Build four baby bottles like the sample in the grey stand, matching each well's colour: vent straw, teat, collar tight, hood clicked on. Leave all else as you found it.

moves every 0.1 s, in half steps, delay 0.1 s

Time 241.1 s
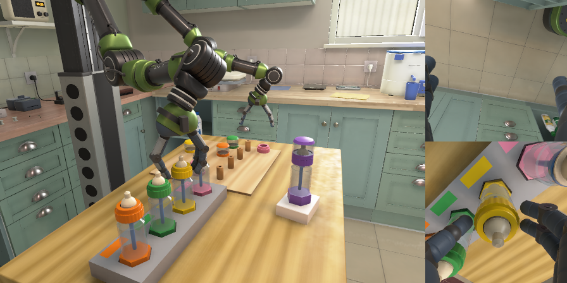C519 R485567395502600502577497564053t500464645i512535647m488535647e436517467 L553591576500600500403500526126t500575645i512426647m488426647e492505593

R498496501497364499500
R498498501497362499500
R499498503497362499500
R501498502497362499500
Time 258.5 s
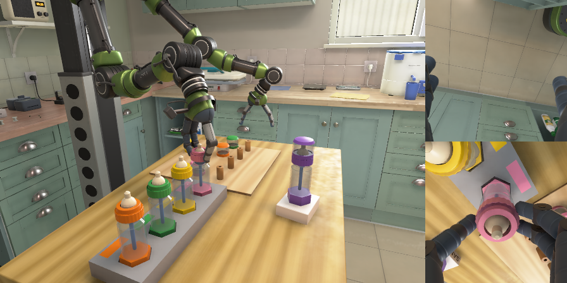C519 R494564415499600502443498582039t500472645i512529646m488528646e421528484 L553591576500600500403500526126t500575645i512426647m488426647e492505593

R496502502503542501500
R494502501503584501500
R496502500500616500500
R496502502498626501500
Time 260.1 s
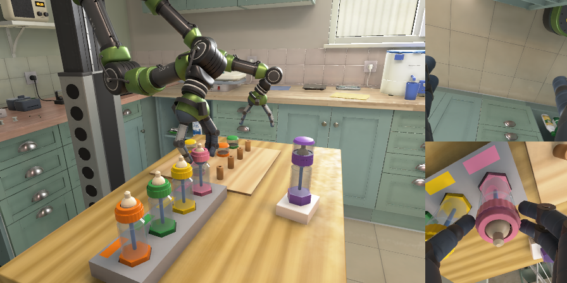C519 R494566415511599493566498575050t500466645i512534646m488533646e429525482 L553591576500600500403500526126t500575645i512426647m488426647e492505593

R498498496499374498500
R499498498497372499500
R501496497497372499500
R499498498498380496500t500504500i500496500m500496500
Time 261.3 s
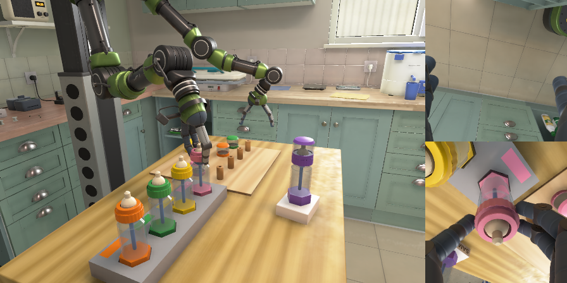C519 R494565415512599508461497592042t500470646i512530647m488528647e419529485 L553591576500600500403500526126t500575645i512426647m488426647e492505593

R497502504498640501500
R499502503498642501500t500514497i500490498m500490498
R499500503498642501500
R499500503498634501500t500510498i500493499m500493499
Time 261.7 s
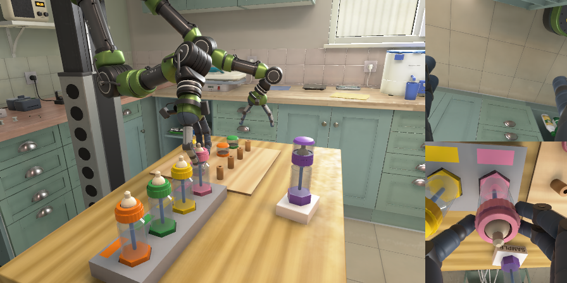C519 R494566415514599495548497588039t500472645i512529646m488528646e427526483 L553591576500600500403500526126t500575645i512426647m488426647e492505593

R497498504499598503500t500503499i500497499m500497499
R497496504501558502500t500499500i500501500m500501500
R498496501501522502500t500498500i500502500m500502500
R498496501502496499500t500497500i500503500m500503500
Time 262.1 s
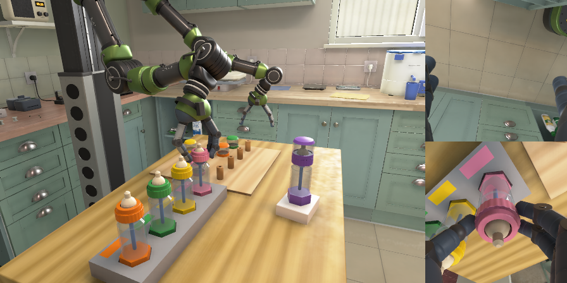C519 R494566415509599489585498552042t500470645i512530646m488529646e433523480 L553591576500600500403500526126t500575645i512426647m488426647e492505593

R498496501502454499500t500496500i500504500m500504500
R498498501500414500500t500495500i500504500m500504500
R497498499500384500500
R497498499499370498500m500502500
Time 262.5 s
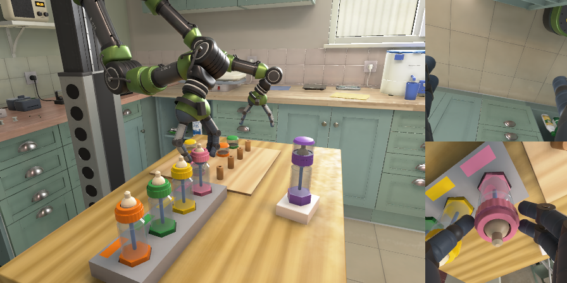C519 R494566415512599493567497574051t500465645i512534646m488533646e428525482 L553591576500600500403500526126t500575645i512426647m488426647e492505593

R498496496499364498500
R499498498497362499500
R498498496497362499500
R499498498496368497500t500504500i500496500m500496500
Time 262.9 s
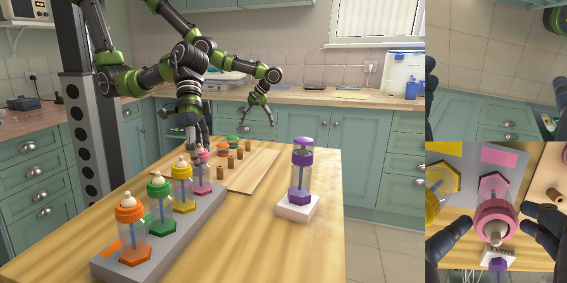C519 R494566415513599504494496600053t500464645i512535646m488534646e420528485 L553591576500600500403500526126t500575645i512426647m488426647e492505593

R501496497496400497500i500495500m500495500
R501496497498440496500t500505500
R500498500499474498500t500504500i500495500m500495500
R496498502499500498500t500504500i500495500m500495500
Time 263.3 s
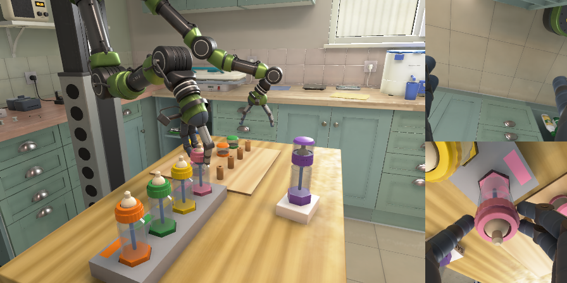C519 R494566415510599509445498583046t500468645i512531646m488530646e419528484 L553591576500600500403500526126t500575645i512426647m488426647e492505593

R495500503500544500500t500504500i500500501
R496500505500588500500t500501500i500499500m500500501
R496502505500620500500t500505499i500496499m500497499
R497502504500634500500t500510498i500491498m500492498
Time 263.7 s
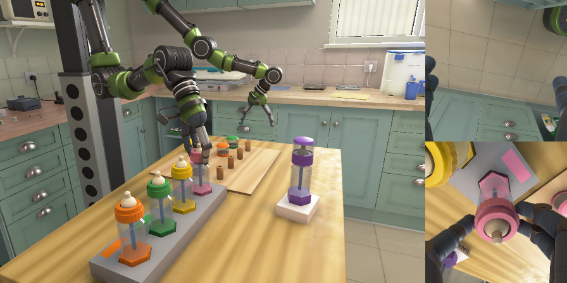C519 R494566415513599507469497595042t500470645i512530647m488529647e419529485 L553591576500600500403500526126t500575645i512426647m488426647e492505593

R497502504498640501500t500513496i500490497m500490497
R497502504498642501500
R497500504498642501500t500513497i500490498m500490498
R499500503498634501500t500509498i500492498m500493498
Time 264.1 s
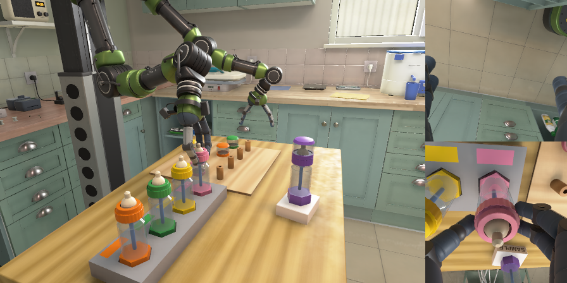C519 R494566415514599496548497588039t500471644i512528646m488527646e427526483 L553591576500600500403500526126t500575645i512426647m488426647e492505593

R498498501499600503500t500503500i500497500m500497500
R498496501501558502500t500499500i500501500m500501500
Rt500498500i500502500m500502500
Rt500497500i500503500m500503500
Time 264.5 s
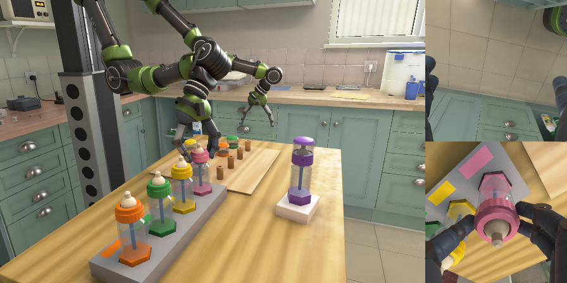C519 R494566415509599489586498551042t500470645i512529646m488528646e433523479 L553591576500600500403500526126t500575645i512426647m488426647e492505593

R496498502500502500500t500496500i500504500m500504500
Rt500495500i500504500m500505500
R499498503t500497500
Ri500502500m500503500
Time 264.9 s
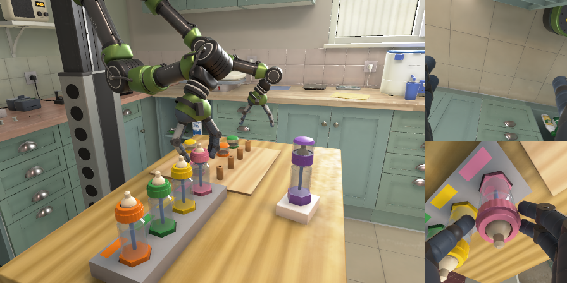C519 R493566415509599489587498549049t500466645i512533646m488532646e433523479 L553591576500600500403500526126t500575645i512426647m488426647e492505593

hold
R498498501500492500500
R497498499500454500500
R497498499500412500500
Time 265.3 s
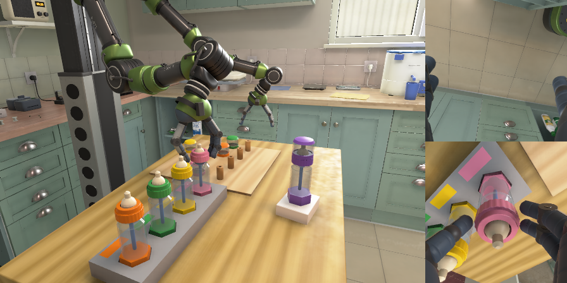C519 R494566415509599489586498552053t500465645i512534646m488535646e433523480 L553591576500600500403500526126t500575645i512426647m488426647e492505593

R497496499500380500500
R497496499499366498500
R497496499497362499500
R499498498497362499500
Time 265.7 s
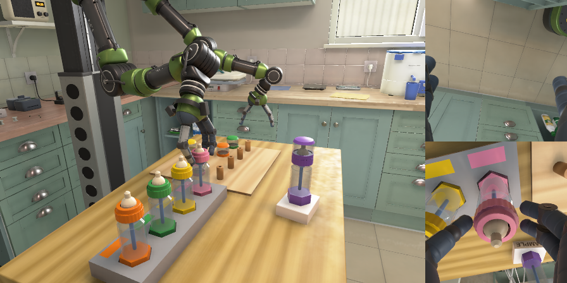C519 R494566415513599497543497590053t500465645i512534646m488535646e426527483 L553591576500600500403500526126t500575645i512426647m488426647e492505593

R499498498497362499500
R500498496497370499500t500504500i500496500m500496500
R500496496496402497500i500495500m500495500
R499496498498440496500t500504500
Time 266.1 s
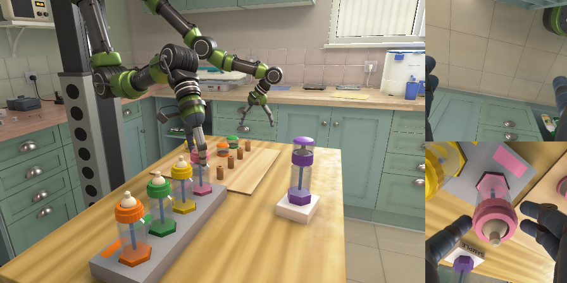C519 R494566415511599508457497590050t500466645i512533646m488533646e419528484 L553591576500600500403500526126t500575645i512426647m488426647e492505593

R498498501t500504500i500495500m500495500
R496498502499500498500t500504500i500495500m500495500
R496500502500544500500t500504500i500501500m500495500
R496500505500588500500t500499500i500499500m500501500
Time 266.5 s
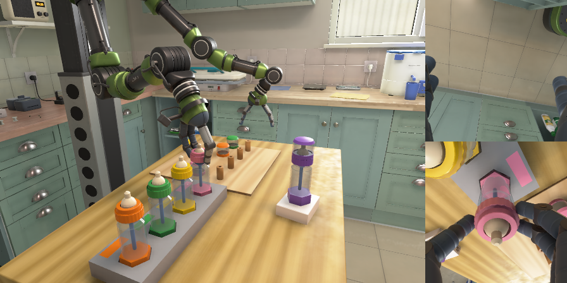C519 R494566415510599509443498582042t500470645i512529647m488528646e418529484 L553591576500600500403500526126t500575645i512426647m488426647e492505593

R496502505500620500500t500504499i500496499m500497499
R497502504500634500500t500510498i500492498m500493498
R496502502498640501500t500514497i500490498m500490498
R499500503498642501500
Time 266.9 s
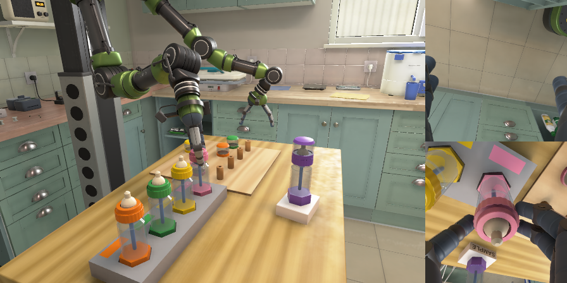C519 R494566415514599503498497600041t500470645i512528646m488527646e420528485 L553591576500600500403500526126t500575645i512426647m488426647e492505593

R499500503498642501500i500490498
R499500503498634501500t500509498i500492499m500493499
R497498504498598501500t500503500i500497500m500497500
R496496502501556502500t500499500i500501500m500501500
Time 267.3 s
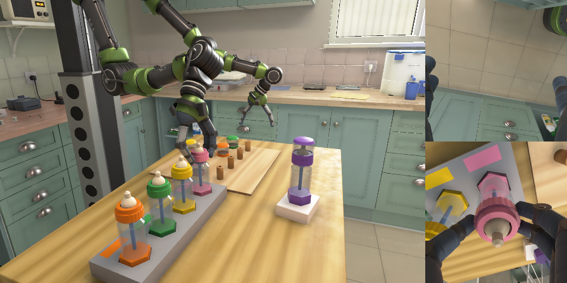C519 R494566415511599490578497563040t500471645i512529646m488527646e432524480 L553591576500600500403500526126t500575645i512426647m488426647e492505593

R498496501501520502500t500498500i500502500m500502500
R498496501500496500500t500497500i500503500m500503500
R498496501500456500500t500496500i500504500m500504500
R498498501500414500500t500495500i500504500m500505500
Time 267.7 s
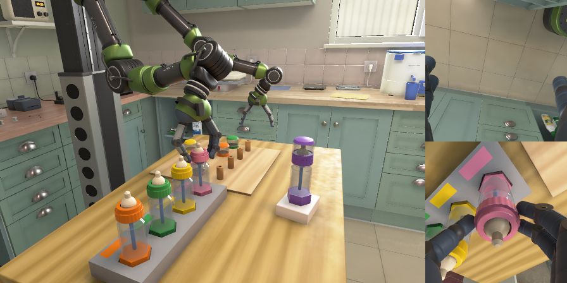C519 R494566415509599489585498553045t500468645i512531646m488530647e432523480 L553591576500600500403500526126t500575645i512426647m488426647e492505593

R497498499500384500500t500497500
R497498499500370500500t500498500
R498498496499364498500
R499498498499362498500m500501500
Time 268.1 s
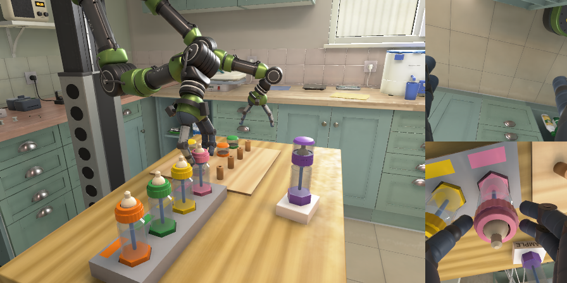C519 R494566415513599498534497594052t500464645i512534646m488534646e423527484 L553591576500600500403500526126t500575645i512426647m488426647e492505593

R501496497496362497500
R501496497496368497500t500504500i500496500m500496500
R500496496496400497500t500505500i500495500m500495500
R499498498496440497500m500495500
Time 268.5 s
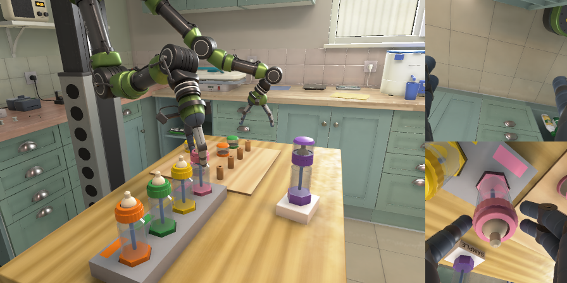C519 R494566415511599508457497590050t500466645i512533646m488533647e419529484 L553591576500600500403500526126t500575645i512426647m488426647e492505593

R498498501499474498500t500505500i500495500m500495500
R496498502500500500500t500504500i500495500m500495500
R496500502500544500500t500501500i500500501m500495500
R496500505500588500500t500502500i500498500m500498500
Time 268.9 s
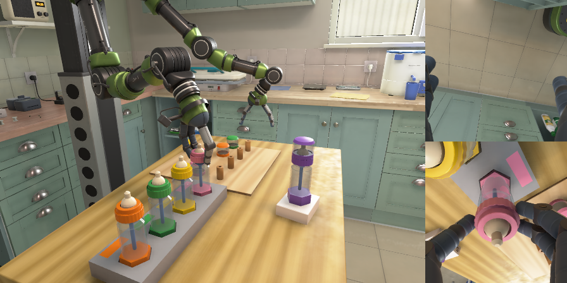C519 R494566415510599509444498583042t500470645i512529647m488528647e418529484 L553591576500600500403500526126t500575645i512426647m488426647e492505593

R496502505500620500500t500508499i500494499m500495499
R497502504500634500500t500513497i500490498m500492498
R496502502498640501500t500514496i500490497m500491497
R497502504498642501500t500514496i500489497m500489497
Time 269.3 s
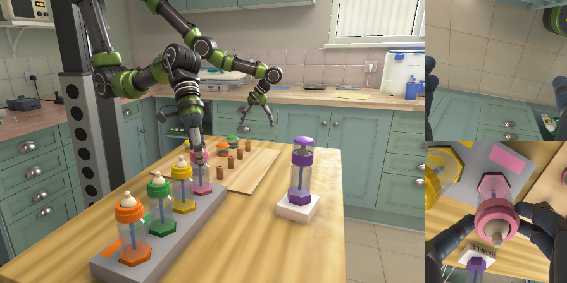C519 R494566415514599503498497600040t500471645i512528647m488528647e420528485 L553591576500600500403500526126t500575645i512426647m488426647e492505593

R497502504498642501500
R497500504498636501500t500510498i500492499m500492499
R497498504499600503500t500503500i500497500m500497500
R496496502501556502500t500499500i500501500m500501500
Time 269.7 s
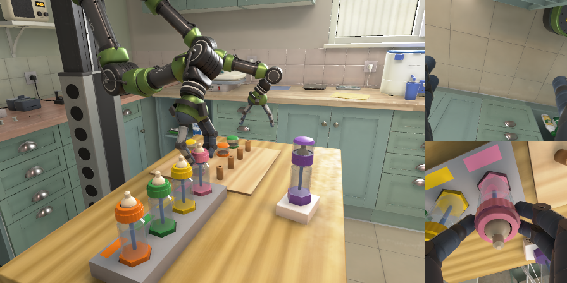C519 R494566415512599491572497569039t500471645i512528647m488528646e430525482 L553591576500600500403500526126t500575645i512426647m488426647e492505593

R498496501501520502500t500498500i500502500m500502500
R498496501501496502500t500497500i500503500m500503500
R498496501500456500500t500496500i500504500m500504500
R498498501502414499500t500495500i500504500m500505500
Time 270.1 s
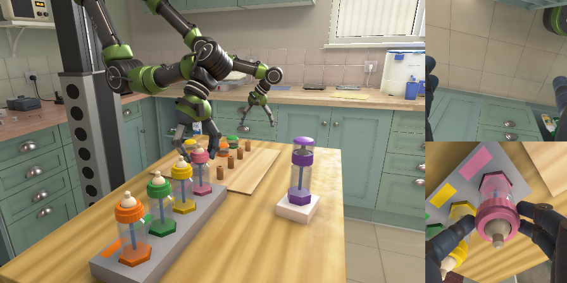C519 R494566415509599489585498553045t500468645i512531647m488530647e432523480 L553591576500600500403500526126t500575645i512426647m488426647e492505593

R498498501500384500500
R497498499500370500500
R499498498497364499500
R498498496499362498500
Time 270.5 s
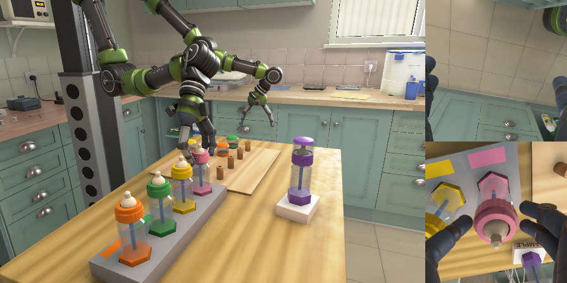C519 R494566415513599498534497594053t500464645i512534647m488534647e423527484 L553591576500600500403500526126t500575645i512426647m488426647e492505593

R499498498498362496500
R501496497496368497500t500504500i500496500m500496500
R501496497496400497500t500505500i500495500m500495500
R499496498496438497500i500495500m500495500
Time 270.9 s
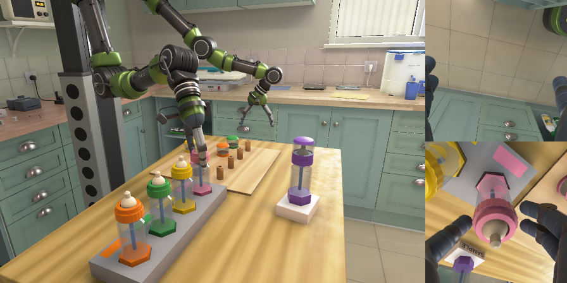C519 R494566415512599508465497594052t500465645i512534647m488534647e419529485 L553591576500600500403500526126t500575645i512426647m488426647e492505593

Rt500505500i500495500m500495500
Rt500505500i500495500m500495500
R498498501t500501500i500499500m500495500
Ri500499500m500499500
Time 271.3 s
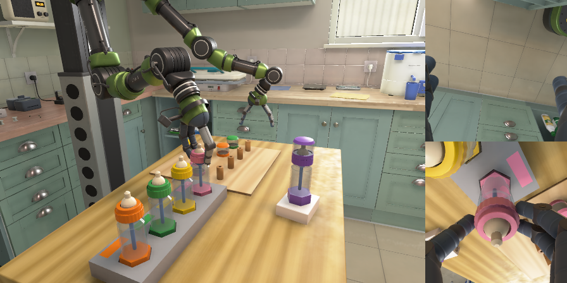C519 R494566415510599509441498581042t500470645i512529647m488528647e418529484 L553591576500600500403500526126t500575645i512426647m488426647e492505593

Rt500506499i500495499m500496499
Rt500512497i500491498m500493498
Rt500514496i500489497m500490497
R498498501500506500500i500489497
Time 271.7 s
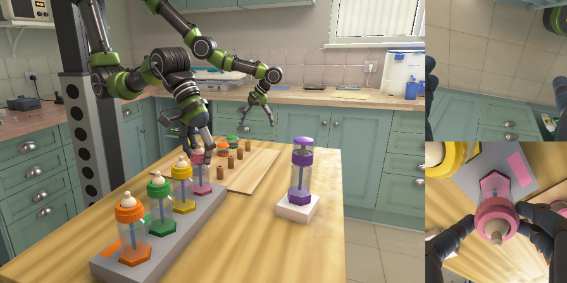C519 R494566415510599510441498581039t500471645i512529647m488527647e418529484 L553591576500600500403500526126t500575645i512426647m488426647e492505593

R497498504500544500500t500513497i500488497m500490498
R496500505500590500500
R496500505500622500500
R496500505500636500500
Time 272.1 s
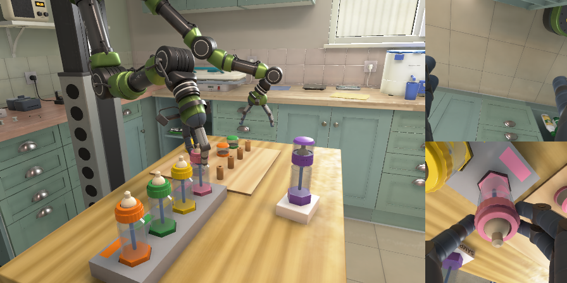C519 R494566415513599507469497595039t500472645i512529647m488527647e419529485 L553591576500600500403500526126t500575645i512426647m488426647e492505593

R497502504498640501500
R497502504498642501500
R499502503498642501500
R497502504500636500500t500510498i500491498m500492498
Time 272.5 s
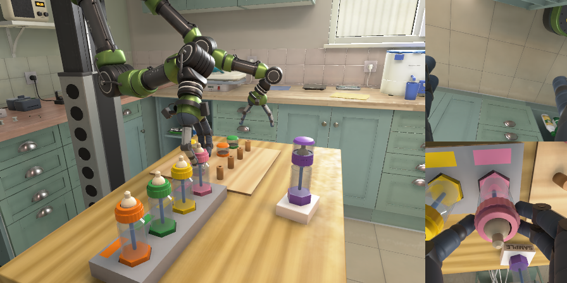C519 R494566415514599495548498588039t500472645i512529647m488527647e424527484 L553591576500600500403500526126t500575645i512426647m488426647e492505593

R497500504501600502500t500503499i500497499m500497499
R496498502501558502500t500499500i500501500m500501500
R497498504501522502500t500498500i500502500m500502500
R496496502501496502500t500497500i500503500m500503500
